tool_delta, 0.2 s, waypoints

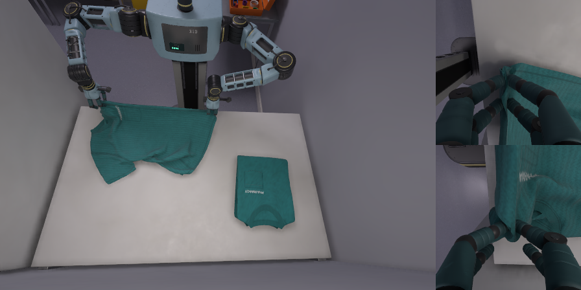R -523 944 672, 0 100 4, 2 4 -100, 0, tips 19 -5 129, 19 12 132, -19 28 131, -19 -28 131. L 52 956 661, 0 100 5, 1 5 -100, 0, tips 19 4 131, 19 -12 131, -19 -13 131, -19 4 132. Base. Camera 1056, 8 90 43, 100 -9 0

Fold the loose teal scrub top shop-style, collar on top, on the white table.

R500478546496500500499t500509495i500486494m500500501r500500500 L501466541497500500500t500472480i500540469m500541469r500459464 B500500501
